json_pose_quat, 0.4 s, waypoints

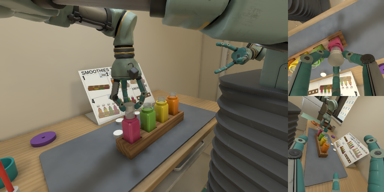R 424 -222 289, 15 99 -8, 99 -15 1, 142, tips 0 -82 147, 71 41 147, -71 41 147. L 367 315 180, 0 0 -100, -40 92 0, 34, tips 0 25 146, 22 -12 146, -23 -12 146. Base. Camera -33 446 346, 86 -40 -31, -44 -90 -5
{"right": {"position": [0.424, -0.222, 0.289], "rotation": [0.437, -0.555, -0.483, -0.518], "gripper": 0.142, "thumb": [0.000, -0.082, 0.147], "index": [0.071, 0.041, 0.147], "middle": [-0.071, 0.041, 0.147]}, "left": {"position": [0.367, 0.315, 0.180], "rotation": [0.000, -0.206, 0.979, 0.001], "gripper": 0.034, "thumb": [0.000, 0.025, 0.146], "index": [0.022, -0.012, 0.146], "middle": [-0.023, -0.012, 0.146]}, "base": [0.000, 0.000, 0.000]}

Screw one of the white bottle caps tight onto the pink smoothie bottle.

{"left": {"position": [0.368, 0.315, 0.172], "gripper": 0.019, "thumb": [0.000, 0.003, 0.135], "index": [-0.006, 0.004, 0.129], "middle": [0.004, 0.005, 0.129]}}
